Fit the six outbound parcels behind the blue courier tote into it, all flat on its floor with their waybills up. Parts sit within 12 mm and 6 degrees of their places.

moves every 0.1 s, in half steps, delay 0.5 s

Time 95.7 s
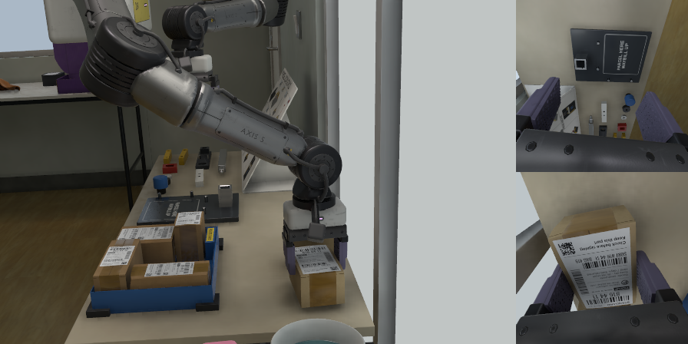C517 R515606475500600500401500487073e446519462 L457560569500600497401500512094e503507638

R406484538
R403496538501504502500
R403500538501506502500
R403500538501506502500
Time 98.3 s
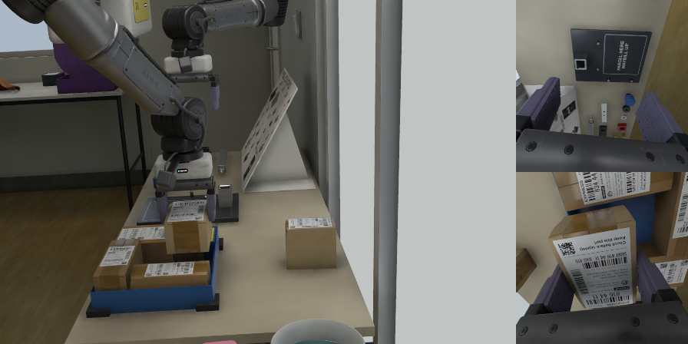C517 R461597496500600500400500498072e426491451 L457560569500600497401500512094e503507638

R500522500
R500522500
R500522500
R500522500
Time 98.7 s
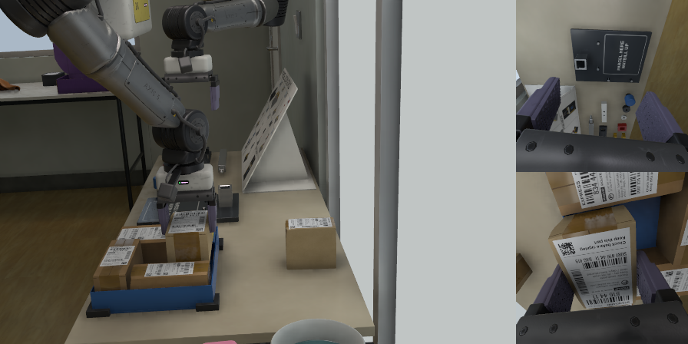C517 R461602496500600500400500498072e426496452 L457560569500600497401500512094e503507638

R500522500
R500520500
R500518500
R500512500
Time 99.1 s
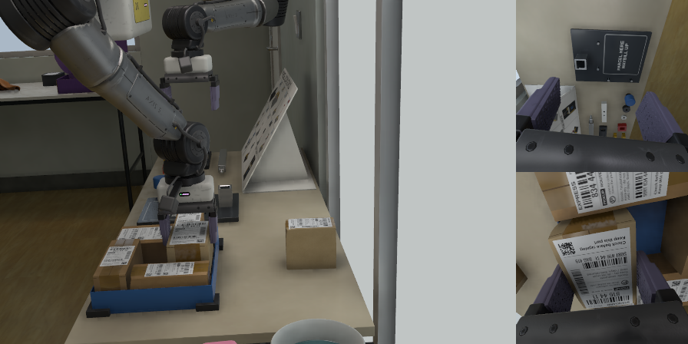C517 R461607496500600500400500498072e426500452 L457560569500600497401500512094e503507638

R500506497
hold
hold
hold
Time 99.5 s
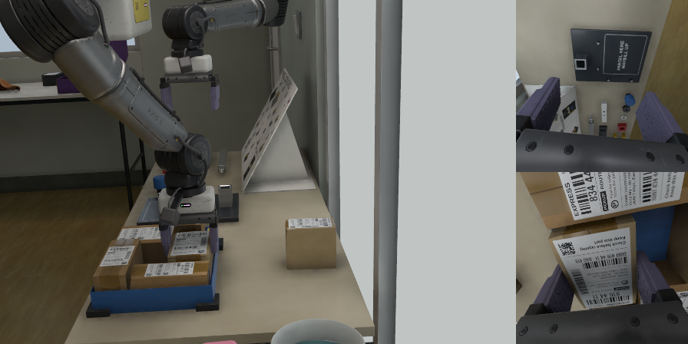C517 R461612496500600500400500498072e427505453 L457560569500600497401500512094e503507638

R500500500500500500513
hold
hold
hold
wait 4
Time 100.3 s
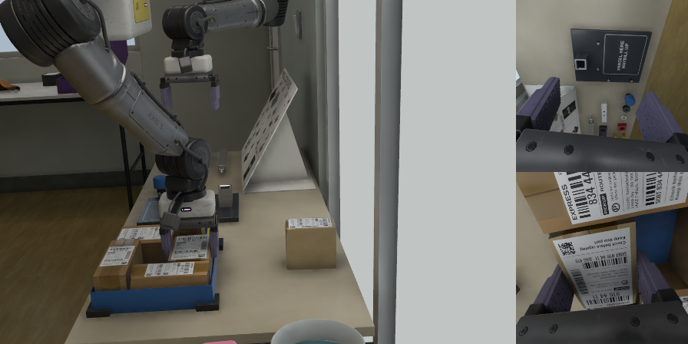C517 R461613496500600500400500498073e427505454 L457560569500600497401500512094e503507638

hold
hold
R500494500
R501484502
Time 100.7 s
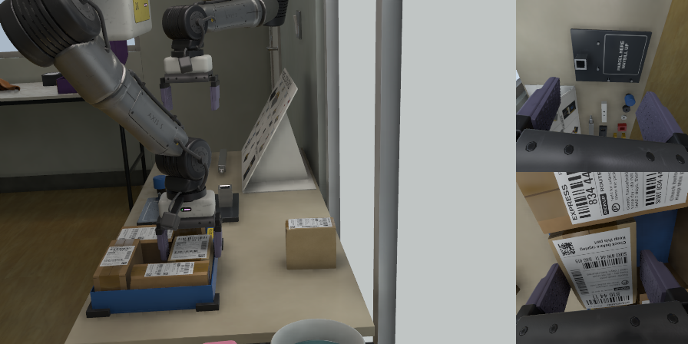C517 R461613496500600500400500498086e427505454 L457560569500600497401500512094e503507638

R503464500500502500500
R506444500500506500500
R517430501500514500500
R527430503500522500500
R535450507500530500500
R539472509500534500496
R542488509500536500500
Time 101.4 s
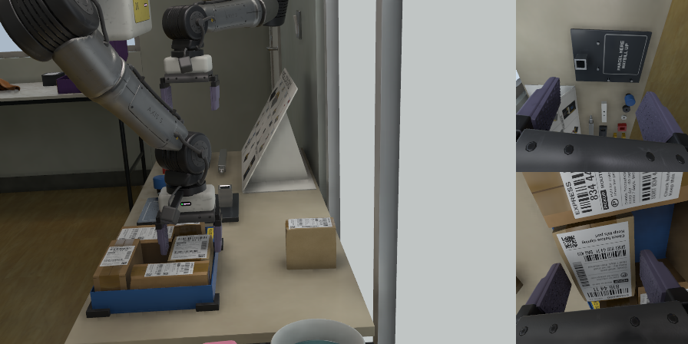C517 R461607496500600500400500499086e426499452 L457560569500600497401500512094e503507638

R542496506500536500493
R539500506500536500500
R541500507500536500500
R541500507500536500500
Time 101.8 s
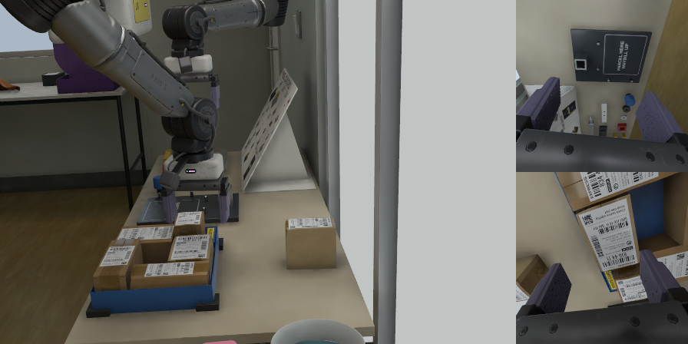C517 R468594497500600500402500521086e427494451 L457560569500600497401500512094e503507638

R542500506500536500495e519522507
R541500507500536500500
R542500506500536500500
R541500507500536500500
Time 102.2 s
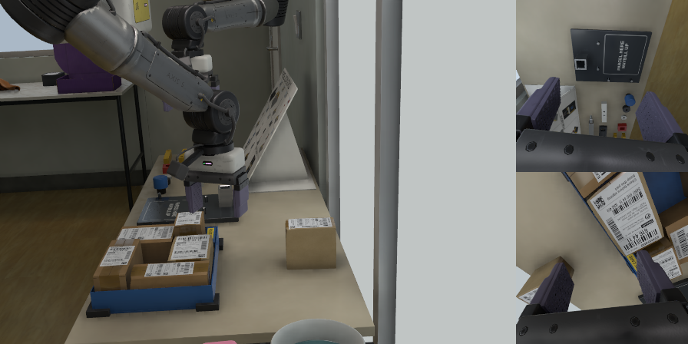C517 R476593498500600500410500544079e429499453 L457560569500600497401500512094e503507638

R541500507499536498497
R541500507499534498500
R541500507500536500500
R541500507500536500500
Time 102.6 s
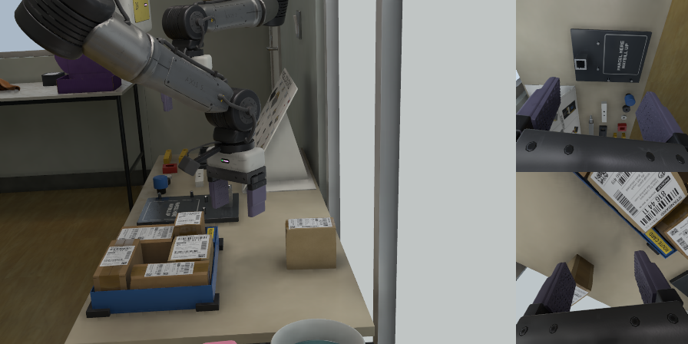C517 R485593500500600500425500567074e433505454 L457560569500600497401500512094e503507638

R541500507500536500500
R539500506500536500500
R539500506500536500500
R541500507500536500500
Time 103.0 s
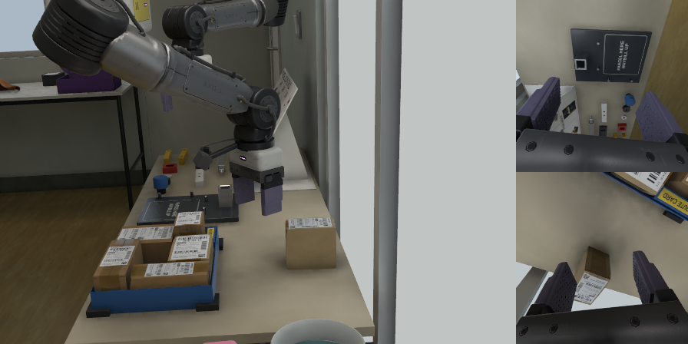C517 R494593502500600500446500584071e437511457 L457560569500600497401500512094e503507638

R541500507500534500500
R536500506500532500500
R531500505499528498500
R521500503499518498500
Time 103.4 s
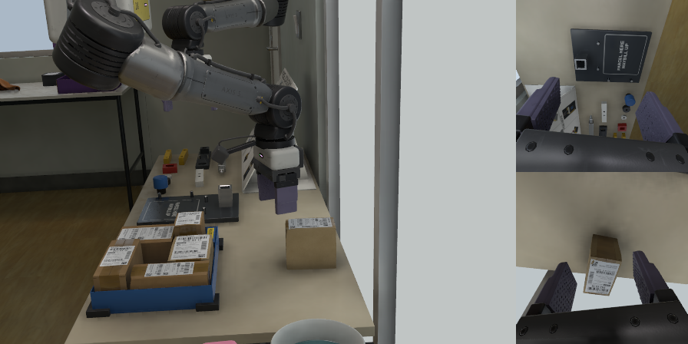C517 R503593503500600500471500596071e442516460 L457560569500600497401500512094e503507638

R511500501500510500500
hold
R501500502
hold
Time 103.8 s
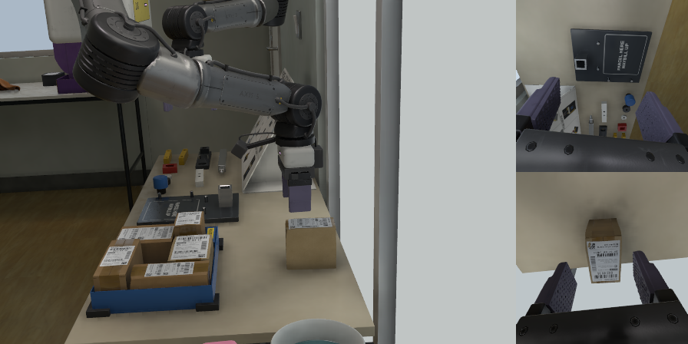C517 R511593504499600500497500600071e446521464 L457560569500600497401500512094e503507638

hold
R500502500
R502508499
R502518499
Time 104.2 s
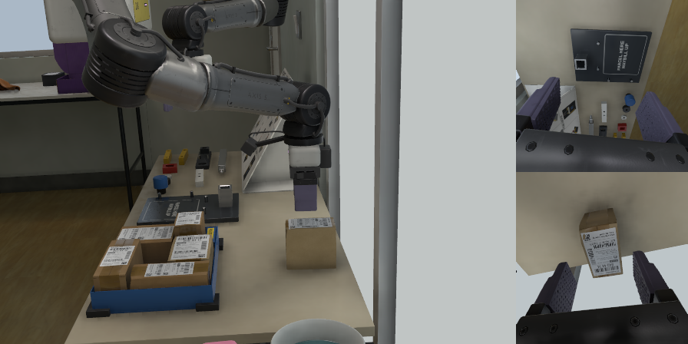C517 R513593505500600500504500600071e447522465 L457560569500600497401500512094e503507638

R503528500
R506538500
R507544499
R506542500
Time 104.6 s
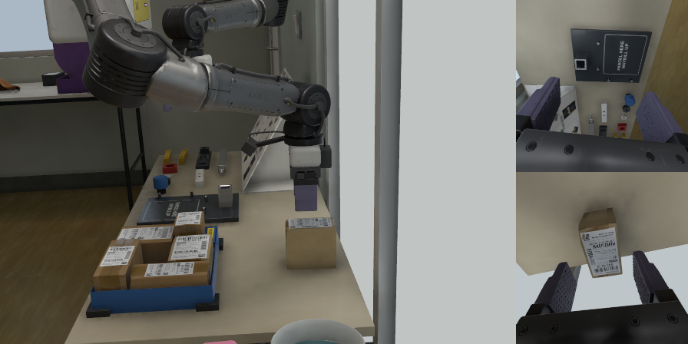C517 R514594505500600500503500600071e447523465 L457560569500600497401500512094e503507638

R504534499500500500480
R503522500
R502510499
hold
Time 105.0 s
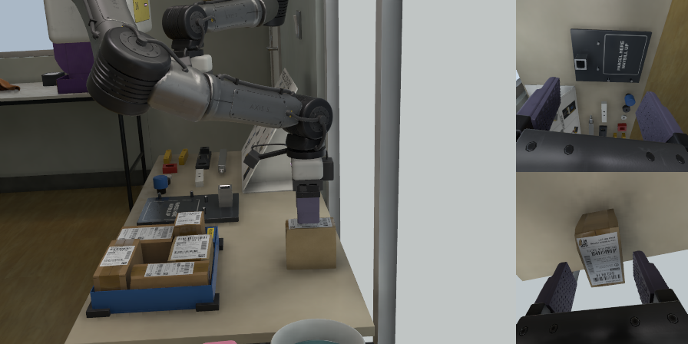C517 R515602505499600500503500600071e448527467 L457560569500600497401500512094e503507638

hold
hold
hold
hold
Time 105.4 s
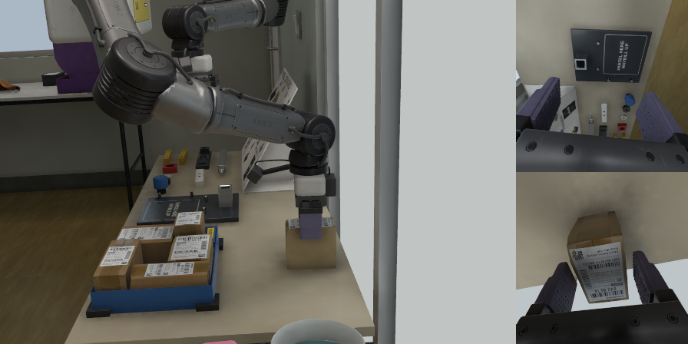C517 R515607505499600500503500600071e449529469 L457560569500600497401500512094e503507638

R500500500502500499496
hold
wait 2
R497498500499498498500
R492492499499494498500
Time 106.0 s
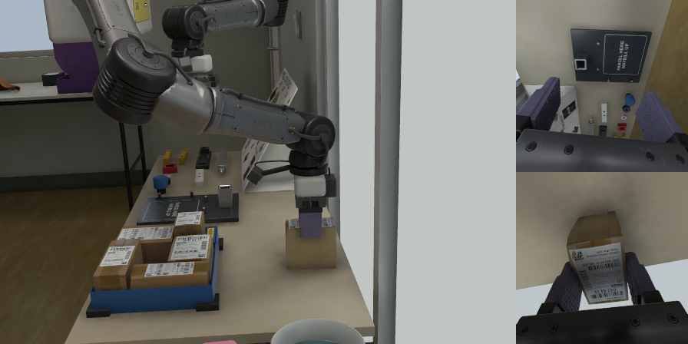C517 R515607505499600500503500600054e449529469 L457560569500600497401500512094e503507638

R476478497500484500500
R462466493500476500500
R452456491500470500500
R447452490501466502500
R447450490501464502500
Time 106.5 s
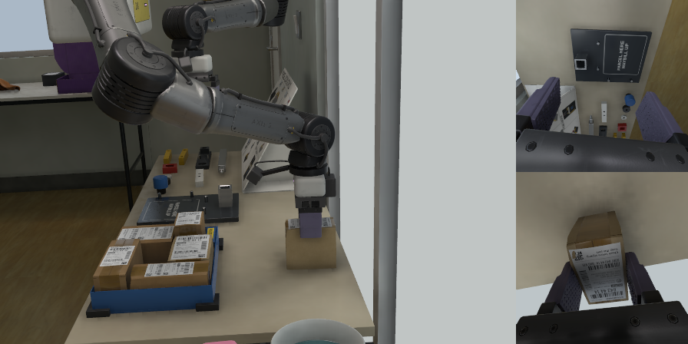C517 R515607505500600500502500600054e448529469 L457560569500600497401500512094e503507638

R444450490500464500500
R445452492500464500500
R445454492500464500500
R447462490498464501500
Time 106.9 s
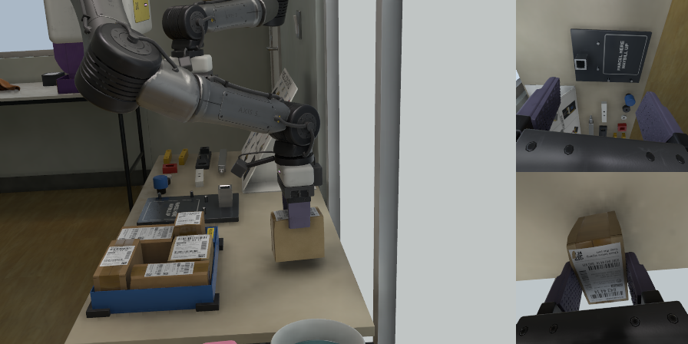C517 R506599503501600500483500599054e442519461 L457560569500600497401500512094e503507638

R447472490498464501500
R445484492501464502500
R445494492501464502500
R445498492500464500500
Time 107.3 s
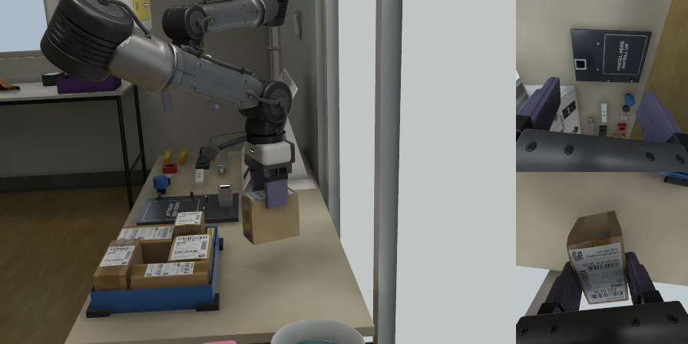C517 R493587501501600500453500588054e435506455 L457560569500600497401500512094e503507638

R445500492500466500500
R445500492500466500500
R447500490500464500500
R447498490500464500500
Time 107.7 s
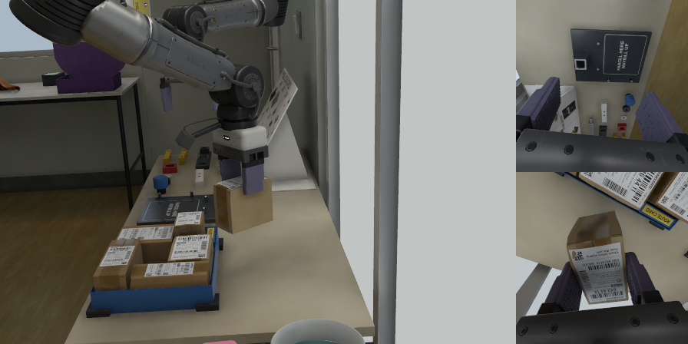C517 R482583499500600500433500575054e429494452 L457560569500600497401500512094e503507638

R444498490501464502500
R444500490500464500500
R445502492500466500500
R445506492500466500500
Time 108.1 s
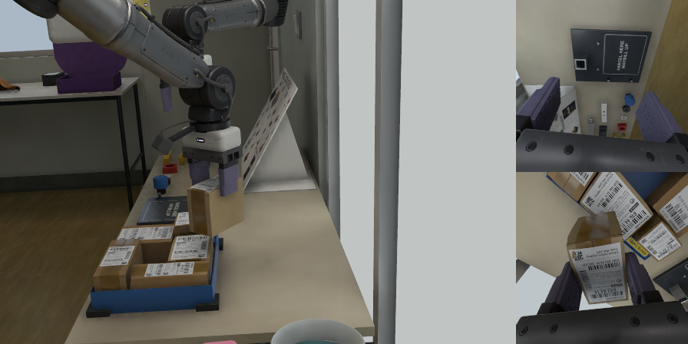C517 R469583497500600500414500551054e426485451 L457560569500600497401500512094e503507638

R447510490500464500500
R451516492498468501500
R457520492498472501500
R472518495500482500500
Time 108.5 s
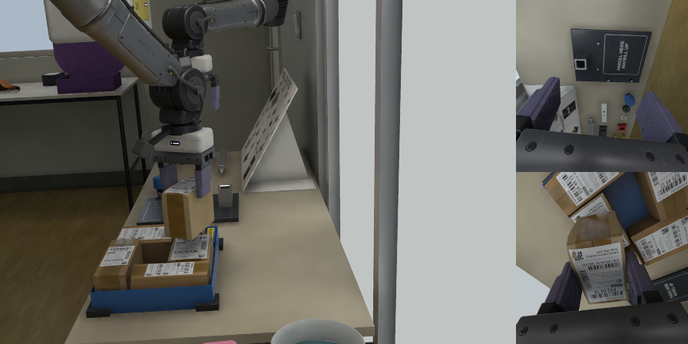C517 R457583495500600500403500526054e423477450 L457560569500600497401500512094e503507638

R486510496500490500500
hold
hold
hold
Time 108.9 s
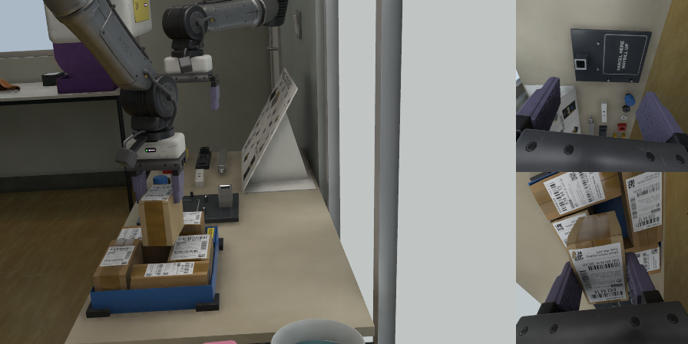C517 R447586493500600500400500504054e423475451 L457560569500600497401500512094e503507638

R498500501
R500504503
R501510502
R500516500
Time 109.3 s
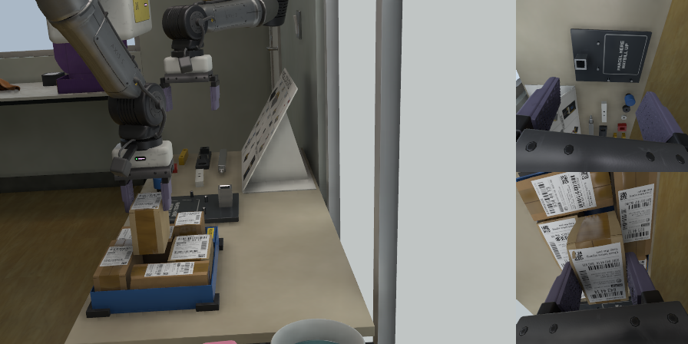C517 R444588493500600500400500497054e423475451 L457560569500600497401500512094e503507638

R500520500
R500522500
R500522500
R500522500
R499524498
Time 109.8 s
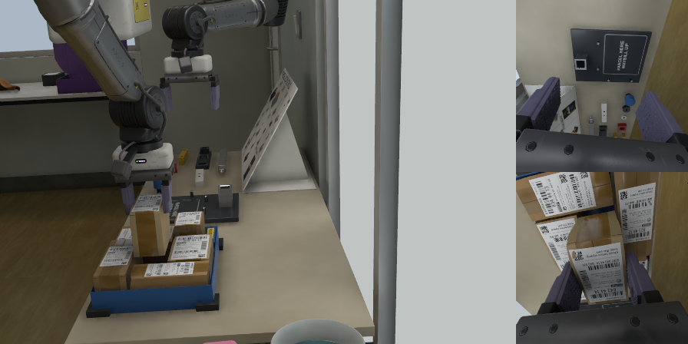C517 R444590493500600500400500497054e423478450 L457560569500600497401500512094e503507638

R500522500
R500522500
R500522500
R500522500
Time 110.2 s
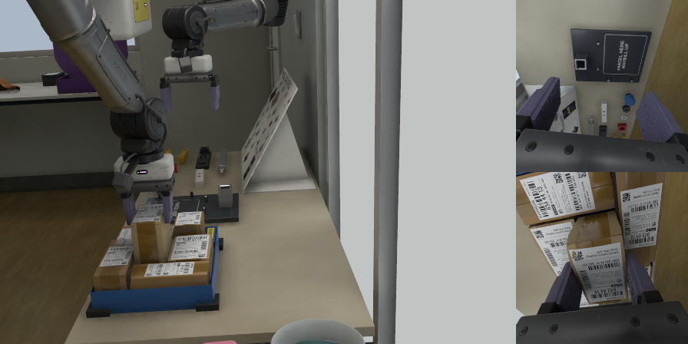C517 R444596493500600500400500497054e423483450 L457560569500600497401500512094e503507638

R500522500
R500520500
R500518500
R500512500
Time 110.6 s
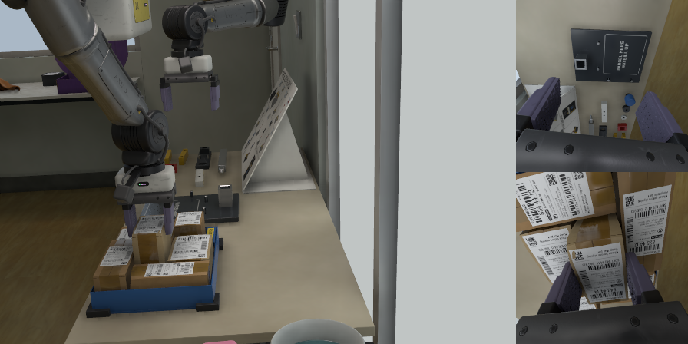C517 R444601493500600500400500497054e423488451 L457560569500600497401500512094e503507638

R500506500
hold
hold
R500500500
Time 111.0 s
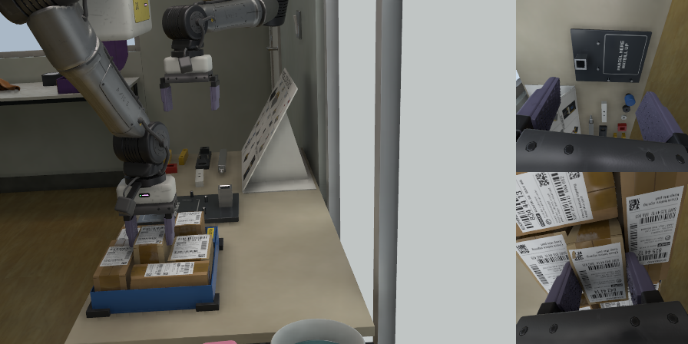C517 R444605493500600500400500497054e423492451 L457560569500600497401500512094e503507638

hold
hold
hold
hold
hold
hold
hold
R500500500500500500513
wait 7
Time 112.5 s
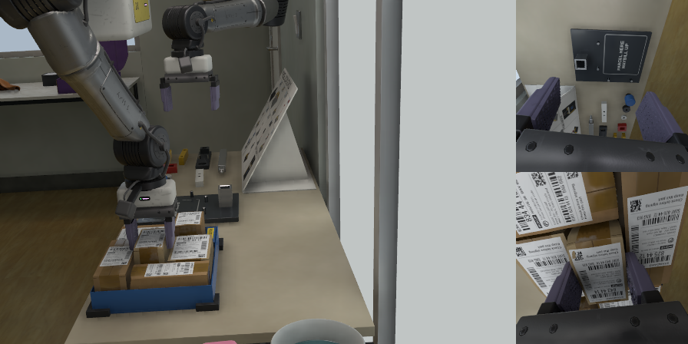C517 R444606493500600500400500497054e423493451 L457560569500600497401500512094e503507638

R500496500
R502490499
R505474496
R506456492500500500510
R517440477
R531432463500500500523
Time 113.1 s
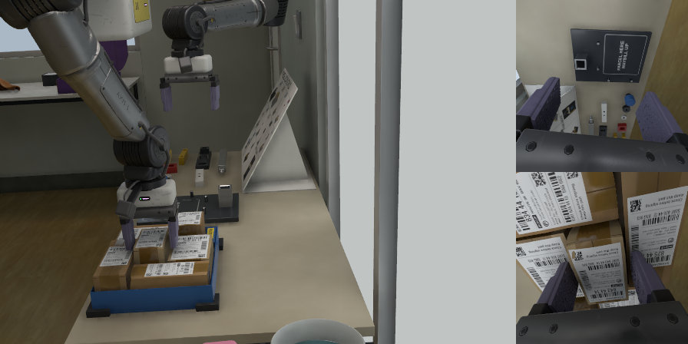C517 R444606493500600500400500497067e423493451 L457560569500600497401500512094e503507638

R541434449
R547438444502500499526
R548442443
R548442443
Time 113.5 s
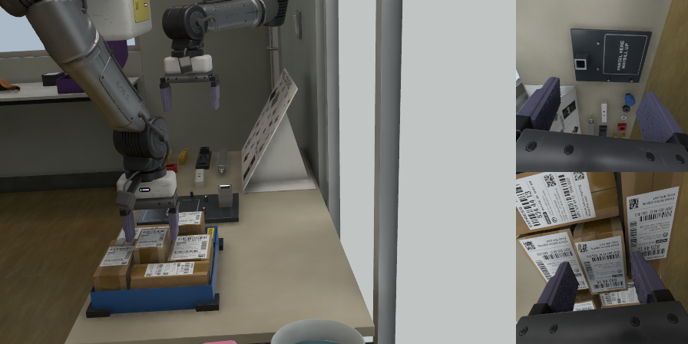C517 R445599492500600500400500497067e423483450 L457560569500600497401500512094e503507638

R545446445
R541452449
R527468467
R513484484
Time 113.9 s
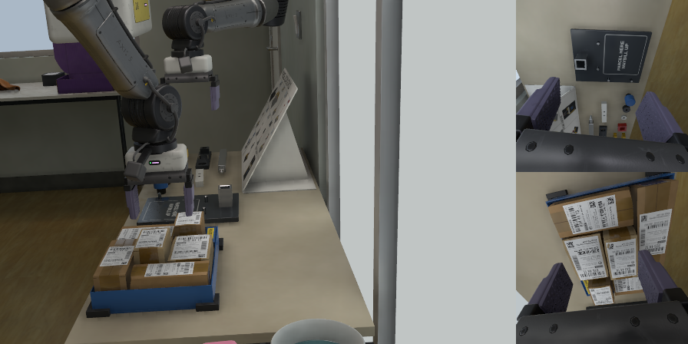C517 R454585481500600500400500497091e423467452 L457560569500600497401500512094e503507638

R505494496
R502498499
hold
hold
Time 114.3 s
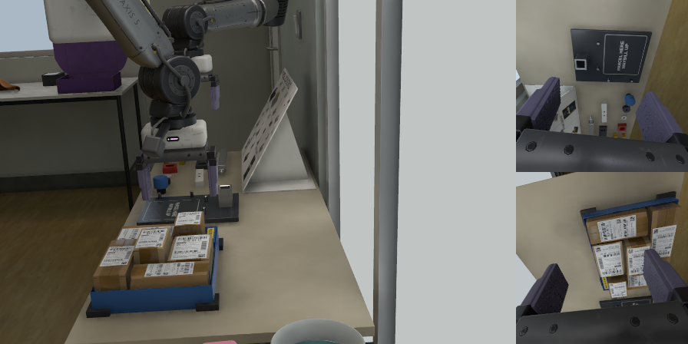C517 R464573469501600500400501497094e424457454 L457560569500600497401500512094e503507638

hold
hold
hold
hold
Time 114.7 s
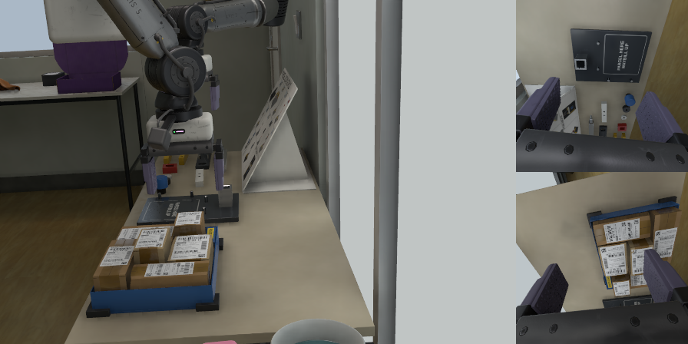C517 R465572468501600500400501497094e424456454 L457560569500600497401500512094e503507638

hold
hold
hold
hold
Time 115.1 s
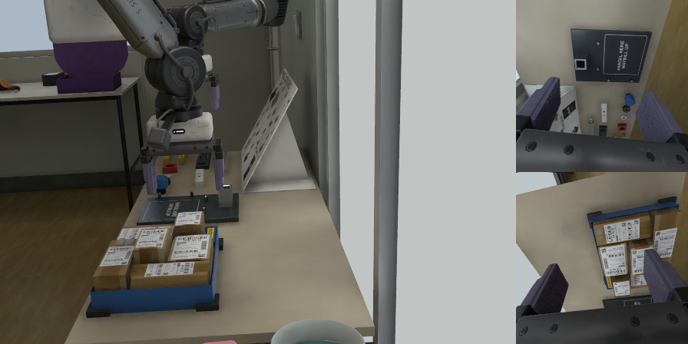C517 R465572468501600500400501497094e424456454 L457560569500600497401500512094e503507638

hold
hold
hold
hold
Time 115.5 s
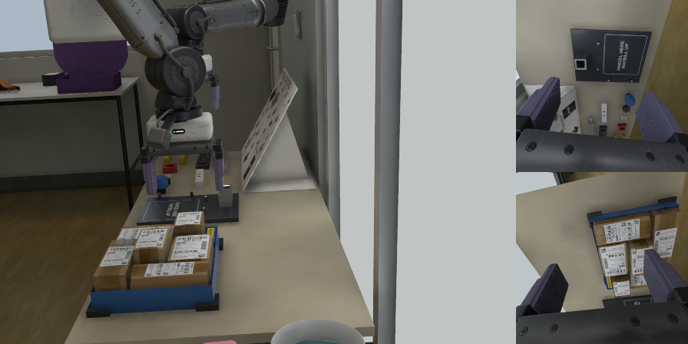C517 R465572468501600500400501497094e424456454 L457560569500600497401500512094e503507638

done
